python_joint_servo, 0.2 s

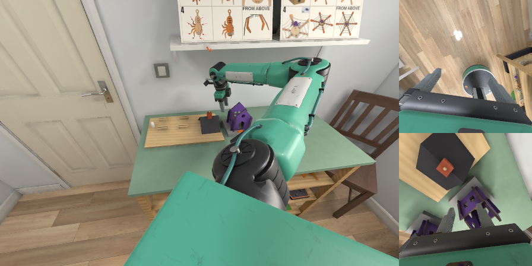R joints 57 108 -71 88 -92 87 -17, 282 -808 166, -21 -15 -96, 1 -99 16, 50. L joints 113 54 -100 94 -76 98 -140, 598 343 321, 0 0 -100, 0 -100 0, 110. Torso joints 641. Base. Head -64 41. Camera 90 -77 620, 33 -68 -66, -90 -44 0
right.servo_j([1.000, 1.878, -1.239, 1.534, -1.614, 1.517, -0.299])
right.gripper.move(0.050)
left.servo_j([1.968, 0.947, -1.740, 1.643, -1.329, 1.708, -2.448])
left.gripper.move(0.110)
torso.move(0.641)
base.move(0.000, 0.000, 0.000)
head.move(-1.120, 0.721)

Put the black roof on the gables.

right.servo_j([0.977, 1.818, -1.198, 1.512, -1.657, 1.562, -0.409])
